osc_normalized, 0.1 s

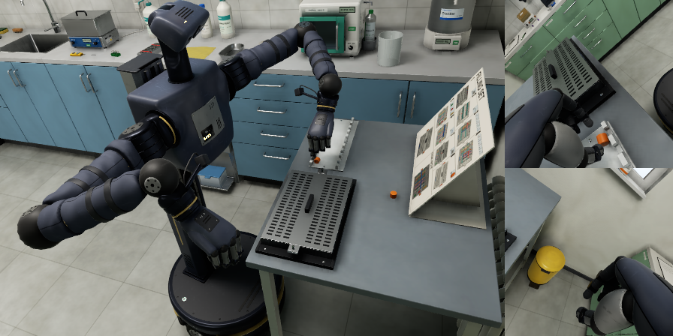R 459 -401 1083, 0 0 -100, 100 0 0, 5, tips 15 33 124, 16 61 125, 6 44 74, -10 40 66, -21 39 59. L 393 189 933, 0 0 -100, -9 100 0, 16, tips 15 -25 125, 15 -68 125, 6 -43 74, -10 -40 66, -21 -39 59. Base. Camera 834 -765 1707, -48 63 -61, 85 52 -13

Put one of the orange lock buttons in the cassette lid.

[0.000, 0.000, 0.000, 0.000, 0.000, 0.000, 0.90, 0.000, 0.000, 0.000, 0.000, 0.000, 0.000, 0.000, 0.000, 0.000, 0.000, 0.000, 0.000, 0.000, 0.000, 0.000, -0.003, 0.002, -0.037, 0.000, 0.001, 0.008, 0.67, 0.000, 0.000, 0.000, 0.000, 0.000, 0.000, 0.000, 0.000, 0.000, 0.000, 0.000, 0.000, 0.000, 0.000, 0.000, 0.000, 0.000, 0.000]
